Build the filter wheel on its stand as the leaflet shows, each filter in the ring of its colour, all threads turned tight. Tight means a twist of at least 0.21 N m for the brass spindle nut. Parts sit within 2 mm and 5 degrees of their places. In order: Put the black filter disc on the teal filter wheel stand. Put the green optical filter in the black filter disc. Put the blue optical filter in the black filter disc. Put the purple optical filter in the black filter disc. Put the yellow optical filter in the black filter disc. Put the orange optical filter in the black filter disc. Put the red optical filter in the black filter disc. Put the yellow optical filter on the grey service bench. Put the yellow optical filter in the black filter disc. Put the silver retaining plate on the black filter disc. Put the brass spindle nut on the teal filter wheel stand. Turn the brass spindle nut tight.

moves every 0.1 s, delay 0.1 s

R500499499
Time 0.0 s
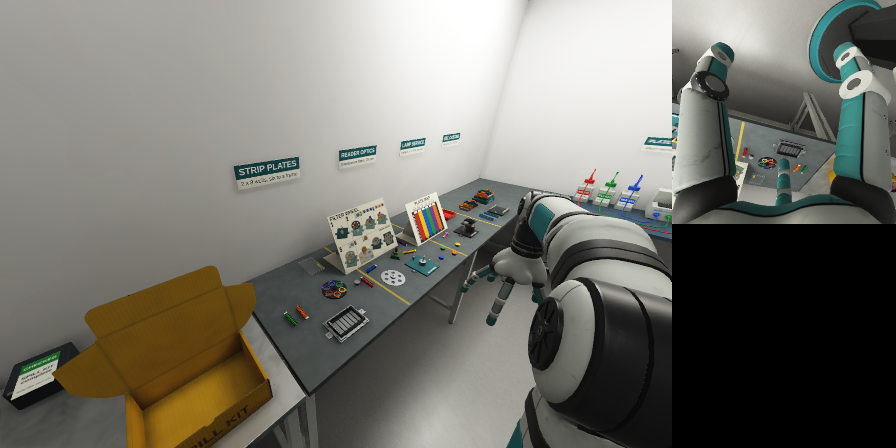C527 R608611359500600500400500490158t500410647i585472647m553573647r447573647l415472647e553540274 E494527

B501499501
B503495502
B505490504
B508485506
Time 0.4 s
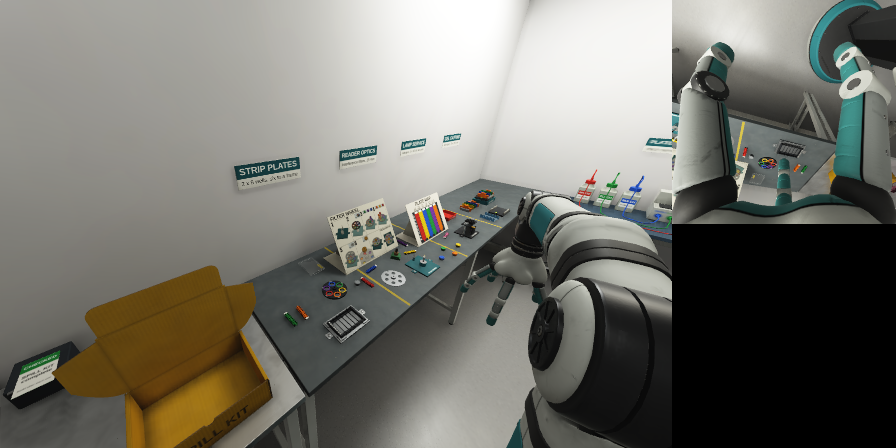C527 R608610359500600500400500490158t500410647i585472647m553573647r447573647l415472647e554540274 E494527

B511481509
B514476511
B516472513
B518468514
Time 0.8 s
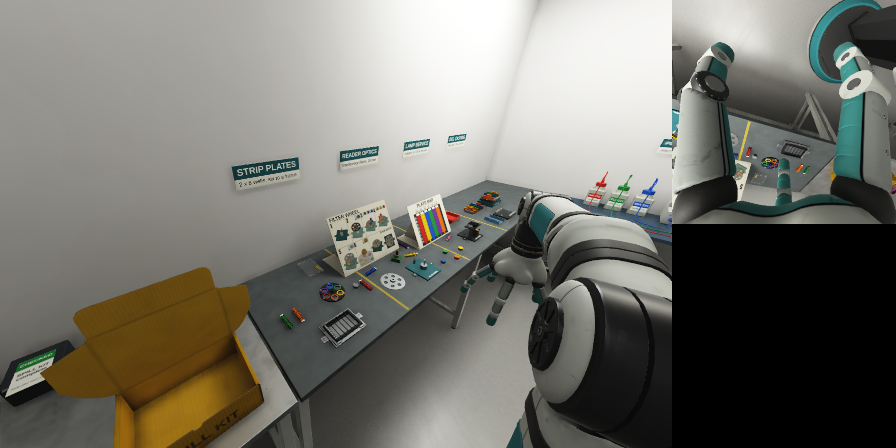C527 R608610359500600500400500490158t500410647i585472647m553573647r447573647l415472647e553540273 E494527

B521464516
R501500500 B523460518
B525456520
B527453522
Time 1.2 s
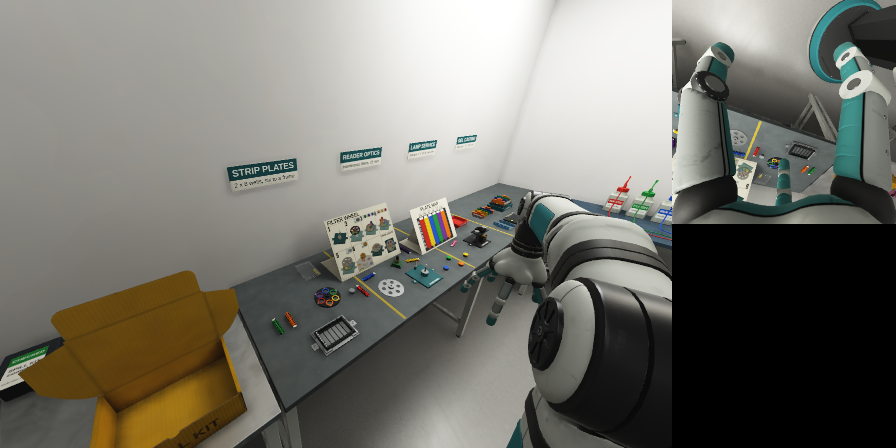C527 R608610359500600500400500490158t500410647i585472647m553573647r447573647l415472647e552540272 E494527

B530450523
B531447524
B532444525
B534442527
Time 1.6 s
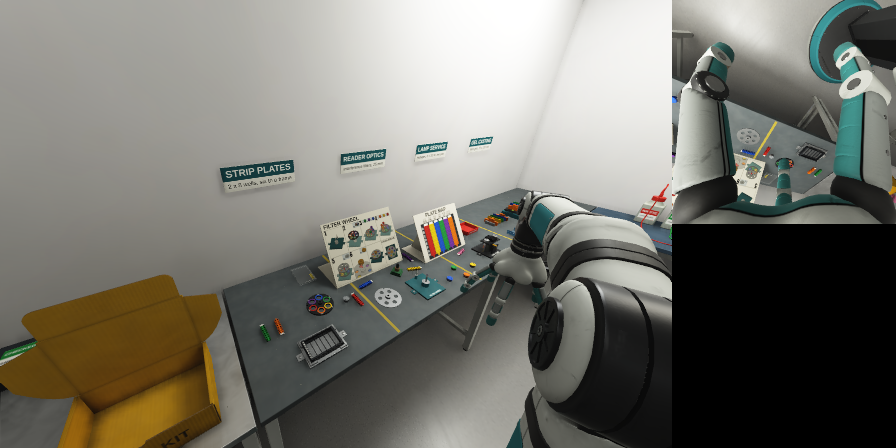C527 R608611359500600500400500490158t500410647i585472647m553573647r447573647l415472647e554540274 E494527

B535441528
B536439528
B537438528
B538437529
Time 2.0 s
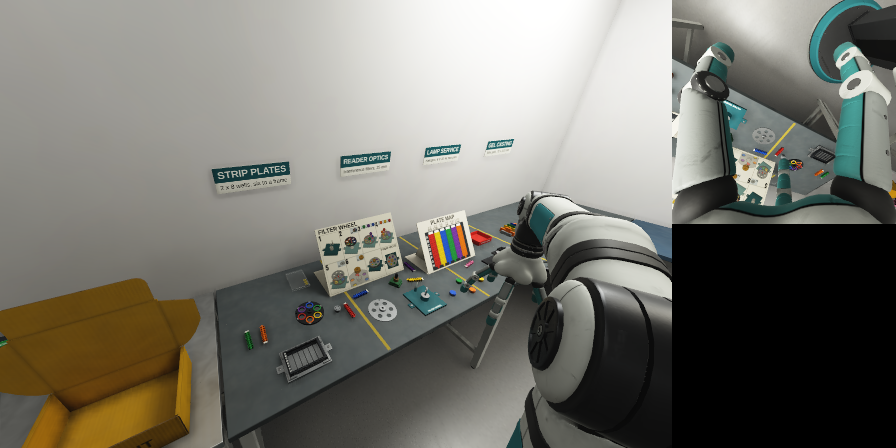C527 R608610359500600500400500490158t500410647i585472647m553573647r447573647l415472647e551540271 E494527

B538436529
B537436529
B537436529
B537437529
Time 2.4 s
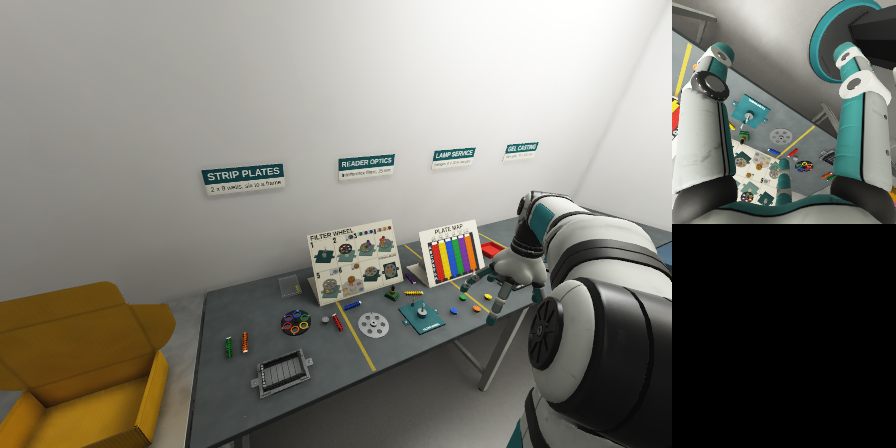C527 R608611359500600500400500490158t500410647i585472647m553573647r447573647l415472647e550540271 E494527

B537438529
B536439528
B535440527
B534442526
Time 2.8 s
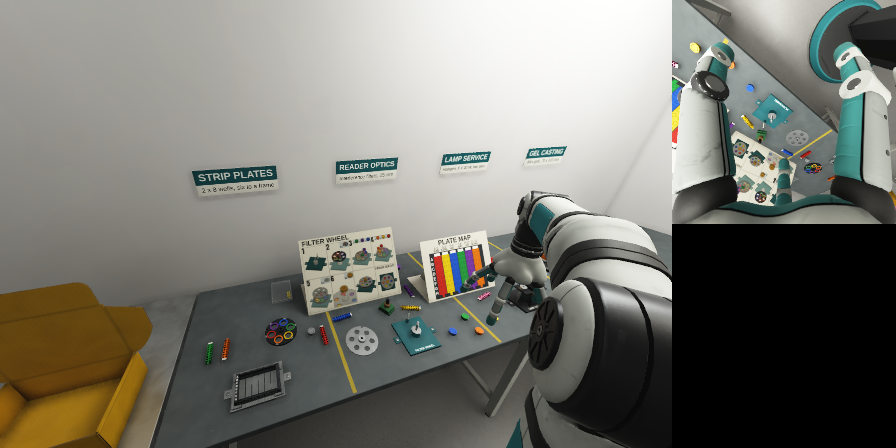C527 R608611359500600500400500490158t500410647i585472647m553573647r447573647l415472647e550540271 E494527

B533445526
B531447524
B529450523
B527453521
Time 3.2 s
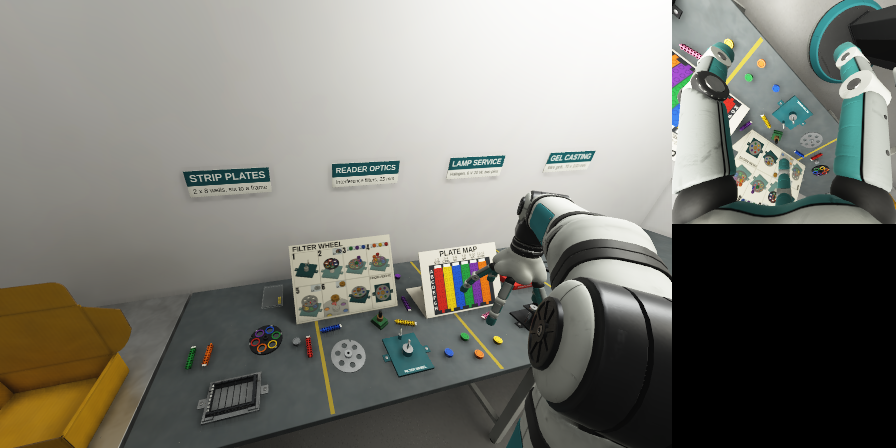C527 R608611359500600500400500490158t500410647i585472647m553573647r447573647l415472647e551540272 E494527

B525456520
B523460518
B521464517
B518468515
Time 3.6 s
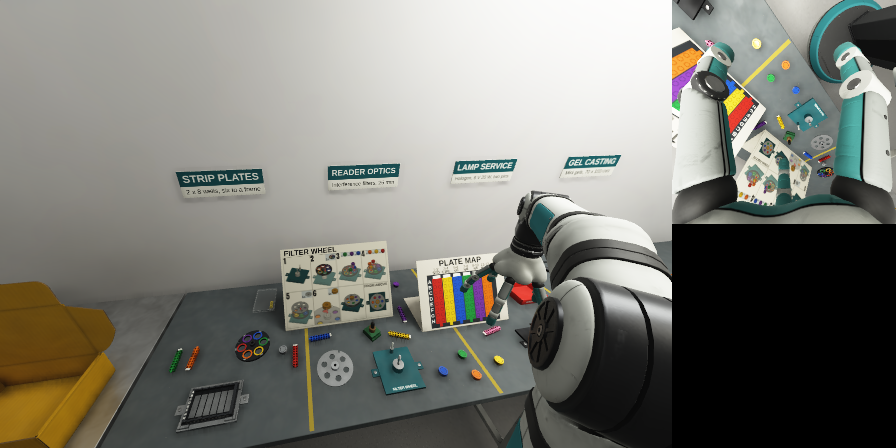C527 R608611359500600500400500490158t500410647i585472647m553573647r447573647l415472647e551540272 E494527

B516472513
B513476510
B511481508
B508486507
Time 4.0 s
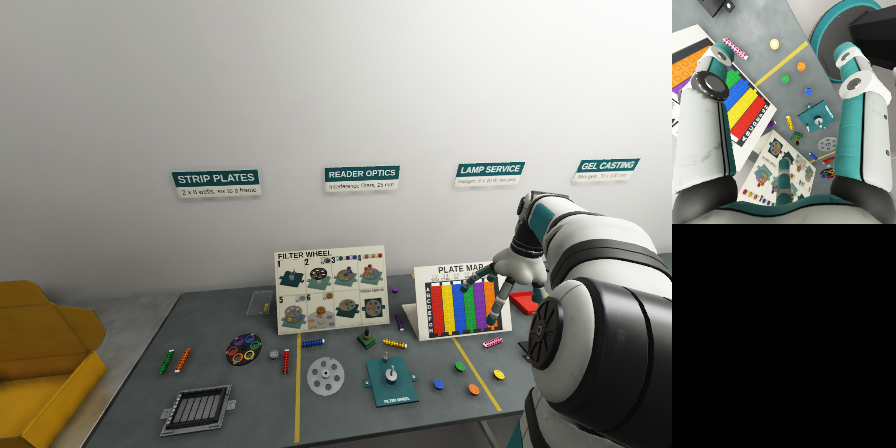C527 R608611359500600500400500490158t500410647i585472647m553573647r447573647l415472647e552540273 E494527

B506491505
B503495502
hold
hold
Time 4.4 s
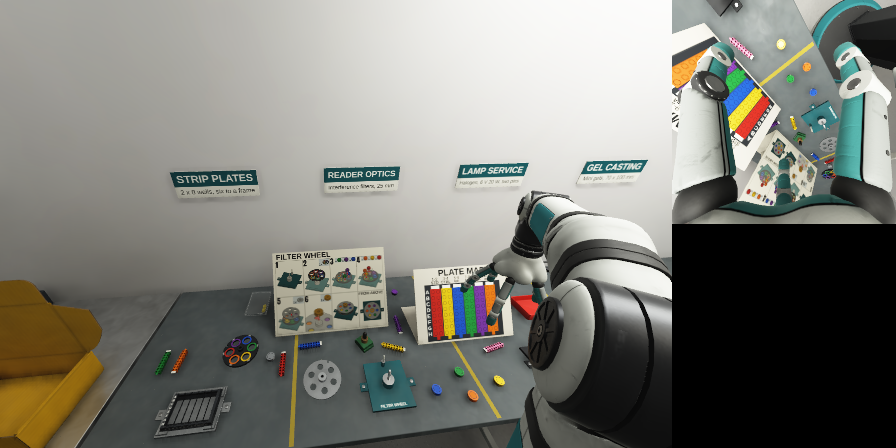C527 R608611359500600500400500490158t500410647i585472647m553573647r447573647l415472647e553540273 E494527

hold
hold
hold
R488503501t500502500i498501500m499498500r501498500l502501500
R475507503t500505500i495502500m497496500r503496500l505502500
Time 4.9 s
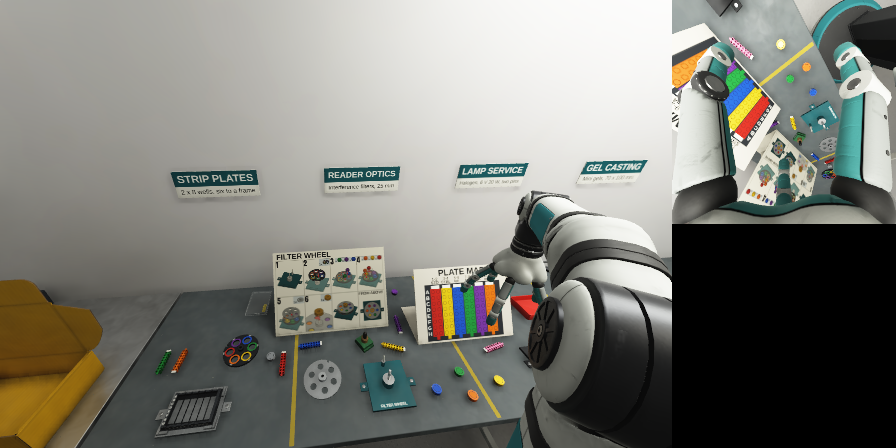C527 R608611359500600500400500490158t500410647i585472647m553573647r447573647l415472647e553540274 E494527

R463510505t500508500i492503500m495493500r505493500l508503500
R456512506t500510500i491503500m494492500r506492500l509503500
R452513506t500510500i490503500m494492500r506492500l510503500
R450513506t500507500i490503500m494492500r506492500l510503500
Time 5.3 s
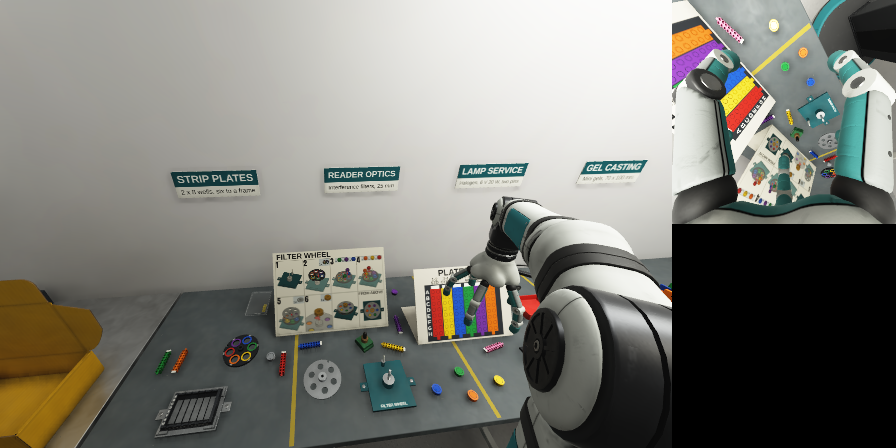C527 R593615361500600500400500490146t500419647i577475647m547565647r453565647l423475647e550540270 E494527

R449513506t500506500i490503500m494491500r506491500l510503500
R449512507t500505500i490503500m494491500r506491500l510503500
R449513507t500506500i490503500m494491500r506491500l510503500
R449513507t500507500i490503500m493491500r507491500l510503500
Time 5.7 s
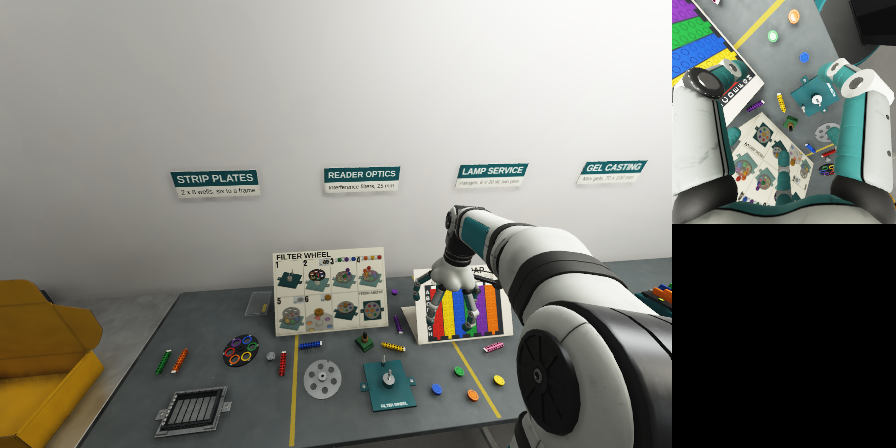C527 R571621365501600500400501490123t500428647i565479647m540555647r460555647l435479647e547539268 E494527

R450513506t500508500i489503500m493491500r507491500l511503500
R450513506t500508500i489504500m493491500r507491500l511504500
R449513506t500509500i489504500m493491500r507491500l511504500
R449513507t500509500i489504500m493491500r507491500l511504500
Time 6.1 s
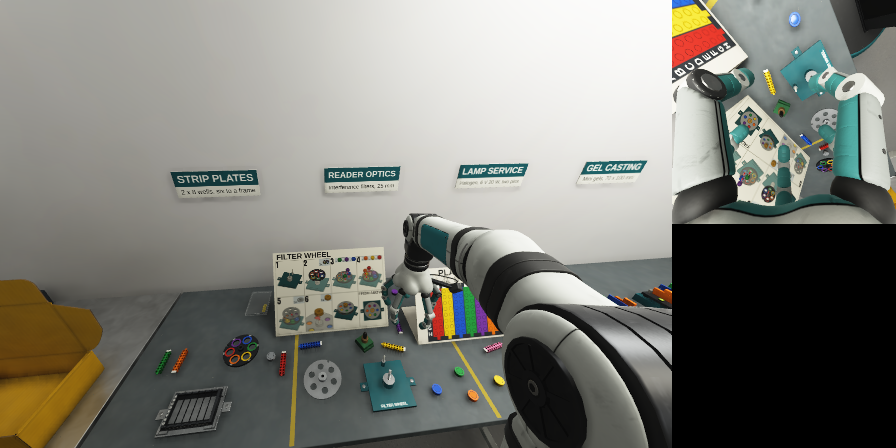C527 R549627368501600500400501490099t500437647i552483647m532544647r468544647l448483647e545539269 E494527

R450513506500499501500t500509500i489504500m493491500r507491500l511504500
R450513506t500509500i489504500m493490500r507490500l511504500
R450513506t500510500i489504500m493490500r507490500l511504500
R450513506t500510500i489503500m493490500r507490500l511503500
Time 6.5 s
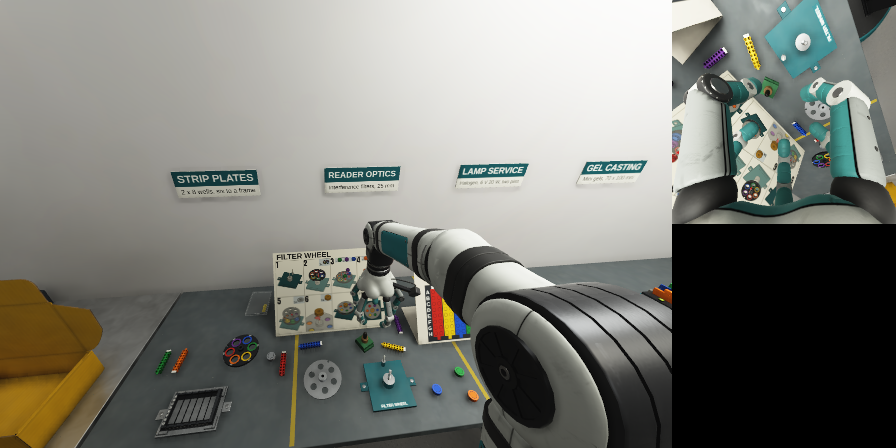C527 R526633371501600499401501489073t500449647i539487647m524534647r476533647l461487647e542540275 E494527

R450513506t500511499i489503499m493490499r507490499l511503499
R450513506t500511499i494502499m496495499r504495499l506502499
R450513505t500511500i494502500m496495500r504495500l506502500
R450512505t500511500i495502500m498497500r502497500l505502500
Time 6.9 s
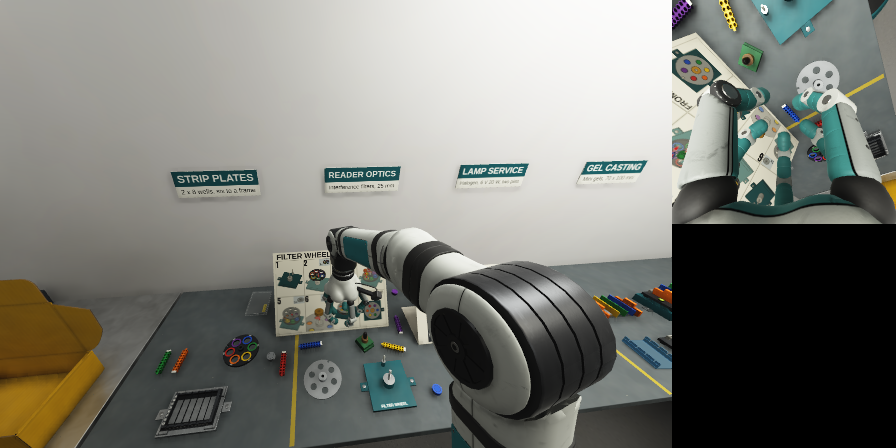C527 R504639373501600499401501489047t500462646i528491647m516523647r484523647l472491647e537542284 E494527

R450512505t500508500i498500500m500499500r500499500l502500500
R450513505t500508497i487504494m492488494r508488494l513504494
R450513505t500501500i499500500m499499500r501499500l501500500
R450513504t500502501i501500501l499500501
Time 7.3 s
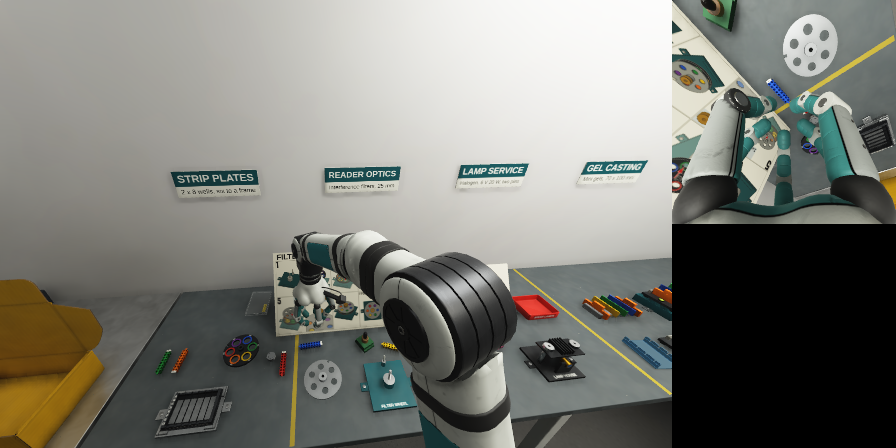C527 R481645376501600499401501489032t500474646i522493646m514519646r486519646l478493646e527547293 E494527

R450513504t500508497i491503496m494493496r506493496l509503496
R450513505t500500501i502499501m502502501r498502501l498499501
R450513505t500501499i499500499m500499499r500499499l501500499
R450514505t500497502i507498503m505506503r495506503l493498503
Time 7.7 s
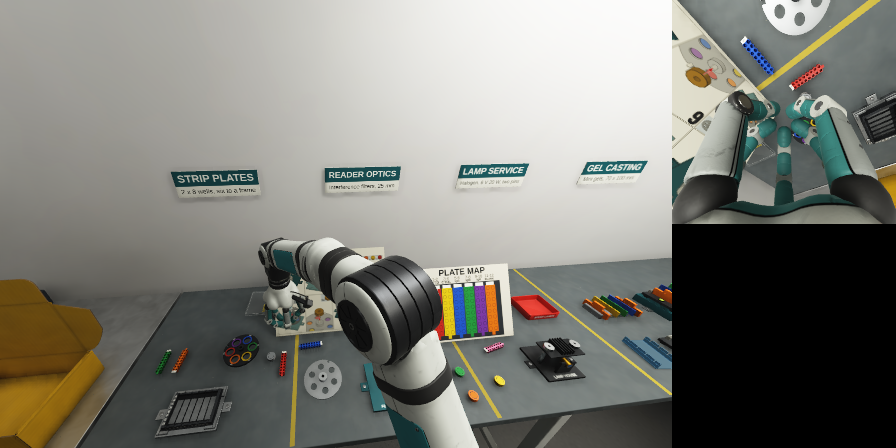C527 R459651378501600499401501489020t500479645i516495644m510514644r490514644l484495644e516555301 E494527

R450514504
R451514505
R454514505501499501500
R460515504
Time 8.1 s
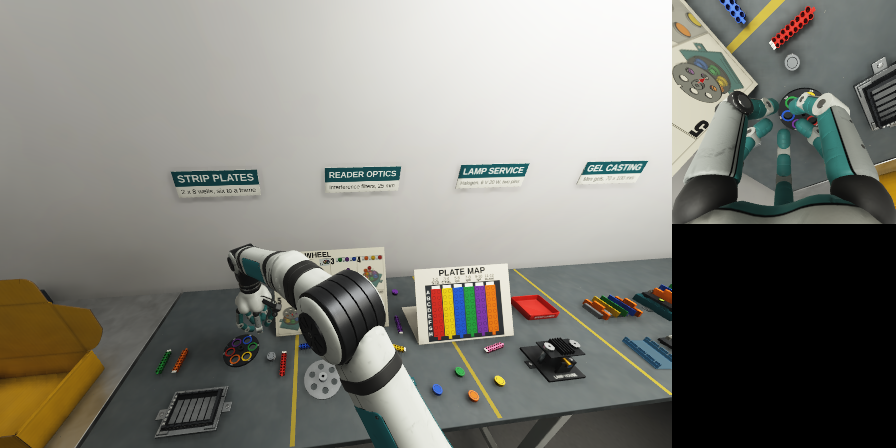C527 R437658381501600499401501489032t500476646i522493646m514519646r486519646l478493646e502567308 E494527

R472517503
R484517502
R494510500
hold
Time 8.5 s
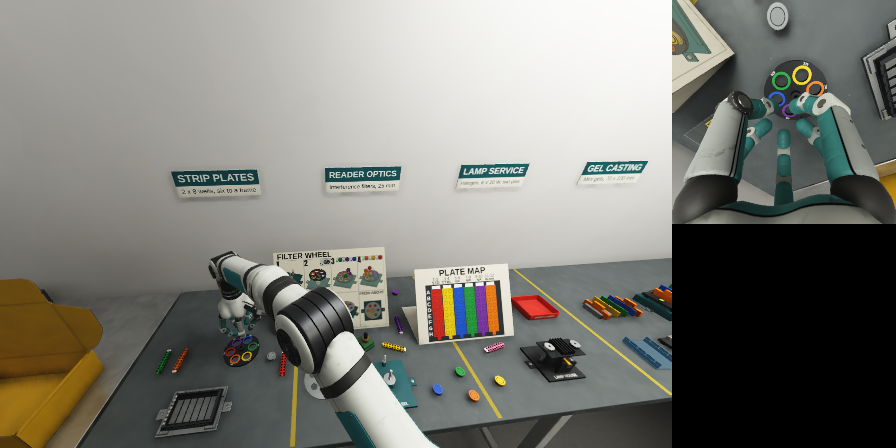C527 R424666383501600500401501489032t500476647i523493647m514519647r486519647l477493647e494578312 E494527

hold
hold
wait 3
R502498498
hold
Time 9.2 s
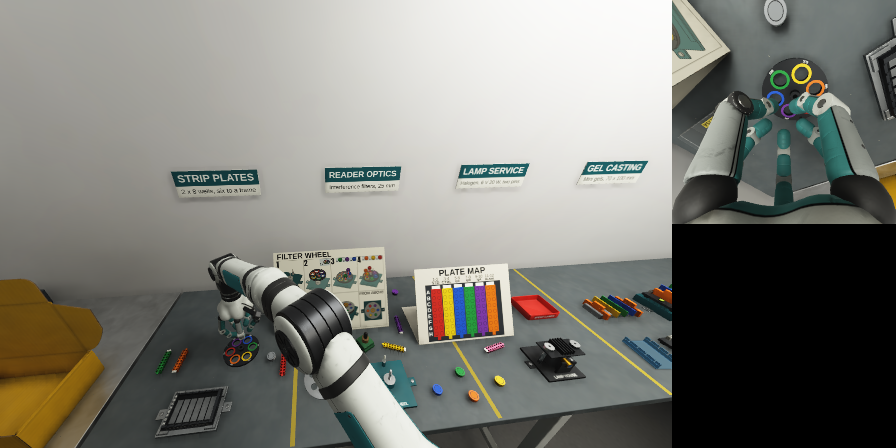C527 R423666383500600500401500489032t500476647i523493647m514519647r486519647l477493647e493579312 E494527

R502498499
hold
hold
R499506496
R498513492
